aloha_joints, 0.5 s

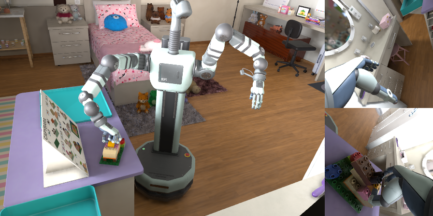R joints 113 17 -9 60 -56 -38 -74, 598 -227 861, 24 0 -97, -4 100 -1, 16, tips 14 19 90, 15 58 92, 6 38 53, -9 36 47. L joints 154 3 -86 121 -71 -20 -37, 323 459 1041, 0 0 -100, -100 0 0, 81, tips 13 10 103, 18 -89 104, 3 -90 105, -11 -90 102. Torso joints 662. Base. Camera 1516 100 1688, -84 -8 -53, -14 99 6
[2.690, 0.055, -1.505, 2.118, -1.237, -0.353, -0.646, 1.00, 0.013, 0.010, 0.103, 0.018, -0.089, 0.104, 0.003, -0.090, 0.105, -0.011, -0.090, 0.102, 1.971, 0.292, -0.161, 1.044, -0.978, -0.671, -1.297, 0.20, 0.014, 0.019, 0.090, 0.015, 0.058, 0.092, 0.006, 0.038, 0.053, -0.009, 0.036, 0.047, 0.662, 0.000, 0.000, 0.000]

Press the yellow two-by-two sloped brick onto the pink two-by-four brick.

[2.687, 0.053, -1.499, 2.112, -1.236, -0.351, -0.637, 1.00, 0.013, 0.010, 0.103, 0.018, -0.089, 0.104, 0.003, -0.090, 0.105, -0.011, -0.090, 0.102, 1.934, 0.297, -0.142, 1.011, -0.971, -0.678, -1.293, 0.02, 0.014, 0.031, 0.086, 0.017, 0.044, 0.086, 0.006, 0.037, 0.053, -0.009, 0.037, 0.047, 0.661, 0.000, 0.000, 0.000]
